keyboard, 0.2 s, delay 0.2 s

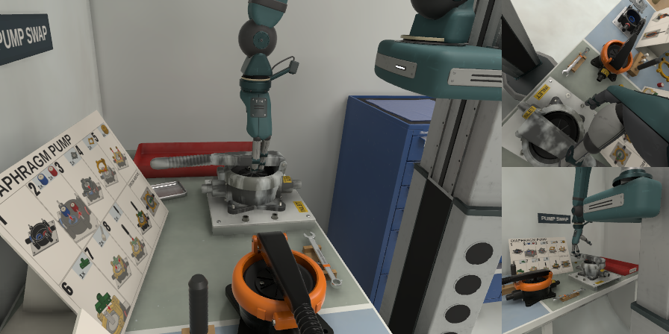R 26 276 778, -7 80 60, 8 60 -79, 96, tips 15 -12 123, 21 104 125, 4 106 125. Base. Camera 478, 2 39 92, 100 -4 0

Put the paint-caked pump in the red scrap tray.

> f25 x22 thumb 1 -2 1 index 0 -1 0 middle 0 -3 0
